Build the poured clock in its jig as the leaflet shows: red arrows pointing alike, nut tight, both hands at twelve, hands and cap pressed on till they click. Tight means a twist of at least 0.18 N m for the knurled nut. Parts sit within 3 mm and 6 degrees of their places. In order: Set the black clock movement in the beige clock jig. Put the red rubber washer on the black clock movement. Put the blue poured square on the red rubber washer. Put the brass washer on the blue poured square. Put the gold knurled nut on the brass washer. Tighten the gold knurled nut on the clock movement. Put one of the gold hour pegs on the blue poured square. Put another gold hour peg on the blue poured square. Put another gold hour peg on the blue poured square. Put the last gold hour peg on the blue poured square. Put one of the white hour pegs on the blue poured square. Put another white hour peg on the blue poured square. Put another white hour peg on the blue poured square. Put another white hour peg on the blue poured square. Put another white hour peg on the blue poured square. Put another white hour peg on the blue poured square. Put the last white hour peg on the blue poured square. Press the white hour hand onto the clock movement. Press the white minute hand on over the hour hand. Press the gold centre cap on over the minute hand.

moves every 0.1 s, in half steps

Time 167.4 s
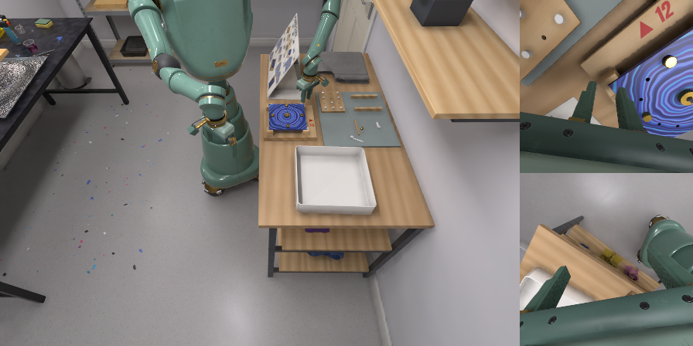C555 R463686411500600500423500564110e415640465 L557728523499600500427500432029e575624574

L600506502500438498500
L590508499500446498500
L574512497500460498500
L558516496500472498500
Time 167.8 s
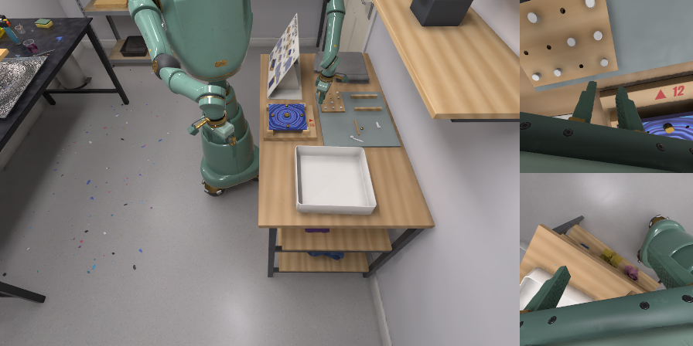C555 R463686411500600500423500564110e415640465 L577730523500600500459500409029e575625576

L536518497500482498500
L518520497500490498500
L506514500500496500500
hold
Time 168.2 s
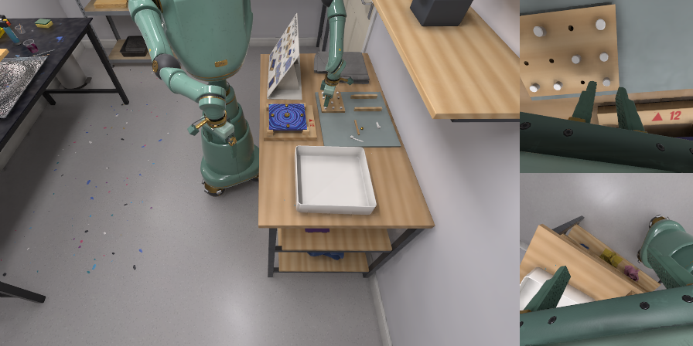C555 R463686411500600500423500564110e415640465 L582734523500600500468500405029e574627573

hold
hold
L498510500500500500497e498502490
L498524500e495508482
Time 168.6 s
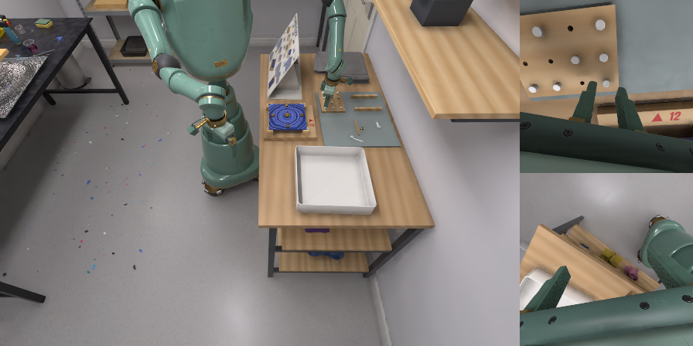C555 R463686411500600500423500564110e415640465 L582735523500600500468500405026e574628572

L500528502
L500526502
L500520500
L500514500
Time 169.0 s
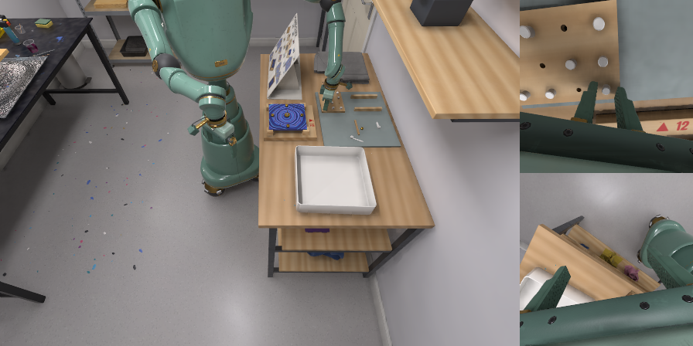C555 R463686411500600500423500564110e415640465 L582741523500600500468500405026e573631569

L498506500
hold
L500500502
hold
